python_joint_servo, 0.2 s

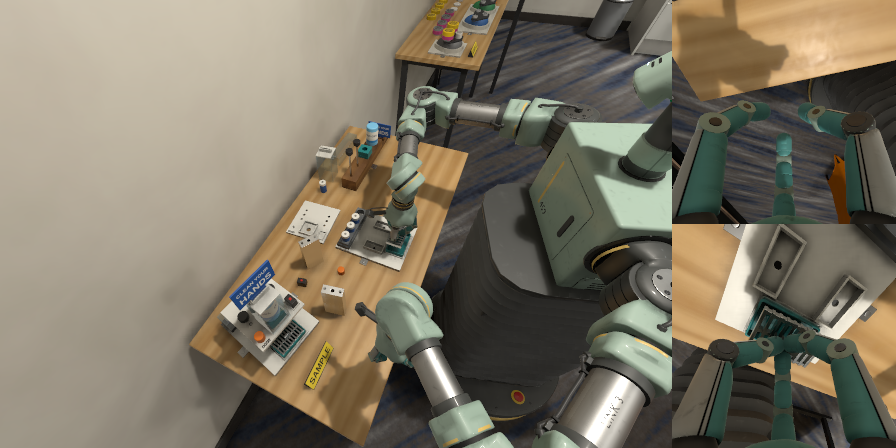R joints 83 29 -96 116 -133 104 -18, 418 -103 77, 1 -3 -100, -30 -95 3, 2, tips 0 -8 141, 9 3 141, -9 4 141. L joints 90 57 -92 120 -125 107 -61, 420 274 140, 0 0 -100, 0 -100 0, 34, tips 0 25 147, 22 -12 147, -22 -13 147. Torso joints 305. Base. Camera 466 485 884, 15 -59 -79, -99 -15 -7
right.servo_j([1.457, 0.515, -1.680, 2.027, -2.313, 1.810, -0.306])
right.gripper.move(0.002)
right.move_thumb(0.000, -0.008, 0.141)
right.move_index(0.009, 0.003, 0.141)
right.move_middle(-0.009, 0.004, 0.141)
left.servo_j([1.570, 0.998, -1.607, 2.101, -2.186, 1.866, -1.060])
left.gripper.move(0.034)
left.move_thumb(0.000, 0.025, 0.147)
left.move_index(0.022, -0.012, 0.147)
left.move_middle(-0.022, -0.013, 0.147)
torso.move(0.305)
base.move(0.000, 0.000, 0.000)

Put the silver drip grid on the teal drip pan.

right.servo_j([1.556, 0.619, -1.668, 1.966, -2.211, 1.822, -0.496])
right.gripper.move(0.038)
right.move_thumb(0.000, -0.028, 0.147)
right.move_index(0.025, 0.015, 0.147)
right.move_middle(-0.024, 0.015, 0.147)
